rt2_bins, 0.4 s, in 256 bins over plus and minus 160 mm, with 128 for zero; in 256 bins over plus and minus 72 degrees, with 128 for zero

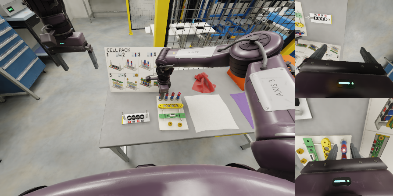R 573 -141 60, 0 0 -100, 100 1 0, 40. L 530 226 344, 0 0 -100, 0 100 0, 110. Base. Head -6 53. Camera 131 -7 624, 60 -6 -80, -10 -100 0

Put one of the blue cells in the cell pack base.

0 128 128 128 128 128 128 252 128 128 128 128 128 128 0 128 128 128 128 128
